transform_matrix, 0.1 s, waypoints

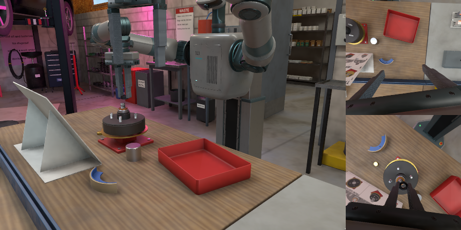R 543 -32 207, 0 0 -100, -48 88 0, 26. L 709 379 378, 0 0 -100, -24 97 0, 128. Camera 1043 963 437, -57 -77 -28, -80 60 -2
right matrix: -0.879 -0.478 -0.002 0.543 -0.478 0.879 0.002 -0.032 0.000 0.003 -1.000 0.207; gripper: 0.026
left matrix: -0.971 -0.239 0.001 0.709 -0.239 0.971 -0.003 0.379 0.000 -0.003 -1.000 0.378; gripper: 0.128

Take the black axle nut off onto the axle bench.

right matrix: -0.887 -0.462 -0.001 0.510 -0.462 0.887 0.000 0.033 0.001 0.000 -1.000 0.205; gripper: 0.000
left matrix: -0.971 -0.239 0.001 0.709 -0.239 0.971 -0.004 0.380 0.000 -0.004 -1.000 0.378
